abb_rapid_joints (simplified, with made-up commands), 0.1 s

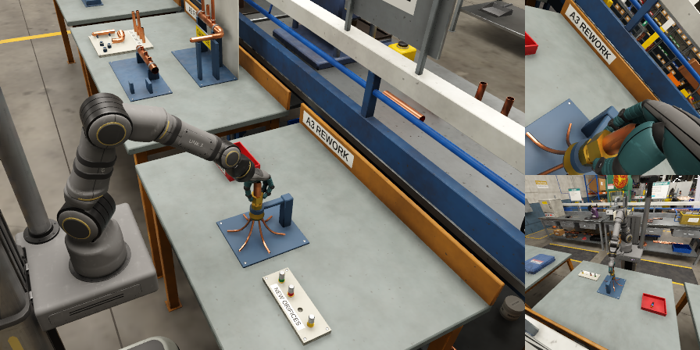R joints 36 13 36 120 -19 14 12, 502 6 162, -1 0 -100, 100 4 -1, 27, tips 11 19 104, 20 58 105, 5 58 105. Torso joints 555. Base. Camera 55 -862 1024, 37 69 -63, 89 -45 3
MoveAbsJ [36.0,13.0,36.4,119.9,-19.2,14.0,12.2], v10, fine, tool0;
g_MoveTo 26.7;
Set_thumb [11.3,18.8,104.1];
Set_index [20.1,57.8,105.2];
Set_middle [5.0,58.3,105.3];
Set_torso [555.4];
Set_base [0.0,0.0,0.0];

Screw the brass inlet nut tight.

MoveAbsJ [7.8,10.6,12.7,120.0,-45.1,20.9,60.0], v1500, fine, tool0;
g_MoveTo 11.6;
Set_thumb [14.3,33.3,101.2];
Set_index [19.4,49.2,103.1];
Set_middle [5.1,50.5,103.0];
Set_base [-0.1,0.1,0.0];
